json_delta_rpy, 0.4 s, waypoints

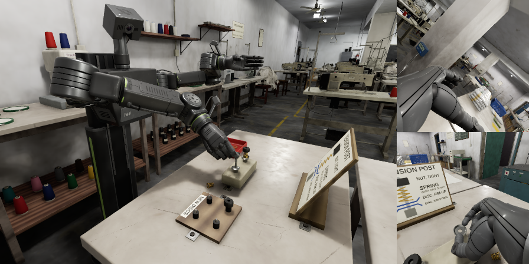R 658 -141 88, 55 39 -73, 61 -79 4, 10, tips 14 23 91, 15 53 92, 5 37 57, -8 34 51, -18 33 46. L 572 191 338, 85 -52 0, -52 -85 -2, 81, tips 13 10 103, 18 -89 104, 3 -90 105, -11 -90 102, -24 -88 86. Base. Camera 841 -642 348, -49 80 -34, 85 52 0

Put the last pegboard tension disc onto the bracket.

{"right": {"position": {"x": 0.3, "y": 4.8, "z": -7.0}, "rotation": {"roll": 0.1, "pitch": -0.1, "yaw": 0.2}, "grip": 0.08, "thumb": {"thumb_x": 0.0, "thumb_y": 2.0, "thumb_z": -1.1}, "index": {"index_x": 0.8, "index_y": -3.6, "index_z": -2.3}, "middle": {"middle_x": 0.0, "middle_y": 0.0, "middle_z": 0.1}, "ring": {"ring_x": -0.2, "ring_y": -0.8, "ring_z": -0.1}, "little": {"little_x": 1.2, "little_y": 0.3, "little_z": -0.6}}, "left": {"position": {"x": -0.2, "y": -0.5, "z": 0.1}, "rotation": {"roll": 0.0, "pitch": -0.1, "yaw": 0.0}}, "base": {"forward": -0.4, "left": -0.5, "turn_left": 0.0}}
